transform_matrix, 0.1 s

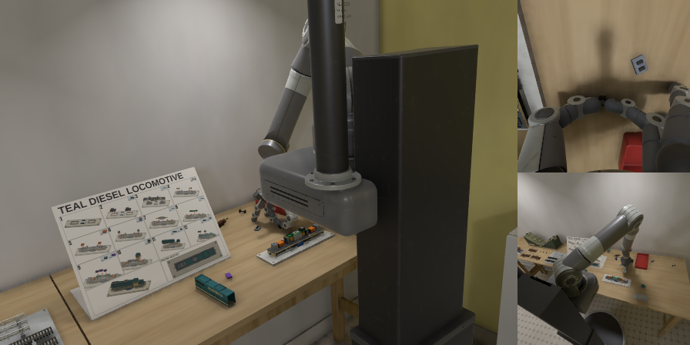R 547 -141 9, 0 -1 -100, 100 8 0, 4, tips 0 -17 158, 30 113 166, 0 11 160, -30 113 167. Base. Camera -531 580 596, 82 -50 -29, -54 -84 -9
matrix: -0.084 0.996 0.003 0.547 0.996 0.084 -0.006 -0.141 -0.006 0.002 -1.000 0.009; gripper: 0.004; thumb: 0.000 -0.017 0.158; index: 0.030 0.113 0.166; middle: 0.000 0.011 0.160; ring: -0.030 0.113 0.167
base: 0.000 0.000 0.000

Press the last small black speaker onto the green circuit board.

matrix: -0.084 0.996 0.000 0.543 0.996 0.084 -0.006 -0.140 -0.006 0.000 -1.000 0.020; gripper: 0.000; thumb: 0.000 -0.011 0.155; index: 0.030 0.105 0.171; middle: 0.000 0.001 0.156; ring: -0.030 0.104 0.172
